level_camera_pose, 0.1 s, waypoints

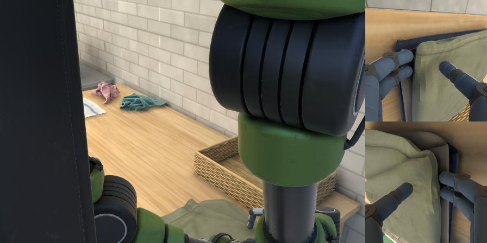R 229 718 825, -37 84 40, 54 55 -64, 35, tips 0 -26 145, 12 25 146, -12 26 146. L 70 719 698, -32 83 45, -50 -55 67, 34, tips 0 26 146, 12 -25 147, -12 -26 147. Base. Camera 777, 1 41 91, 100 -2 0
R557679456463584540554555436035t500500500i500500500m500500500 L518680424468583545450445567034t500500500i500500500m500500500 B500500500

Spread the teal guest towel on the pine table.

L517680425469583545450445566035 B500499500
